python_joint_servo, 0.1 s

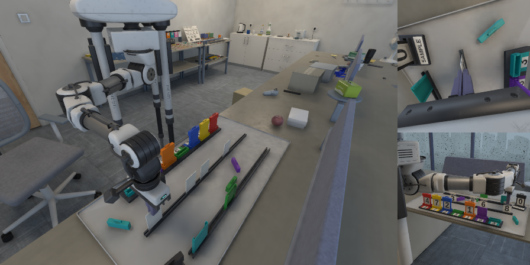R joints 53 91 -90 79 91 -91 -88, 822 -138 92, -1 0 -100, -91 -42 1, 1. Torso joints 576. Base. Camera 1147 -172 567, -73 39 -56, 46 89 2
arm.servo_j([0.922, 1.586, -1.565, 1.382, 1.587, -1.588, -1.539])
arm.gripper.move(0.001)
torso.move(0.576)
base.move(0.000, 0.000, 0.000)

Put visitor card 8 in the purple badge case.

arm.servo_j([0.928, 1.609, -1.551, 1.392, 1.607, -1.602, -1.534])
arm.gripper.move(0.000)
torso.move(0.581)
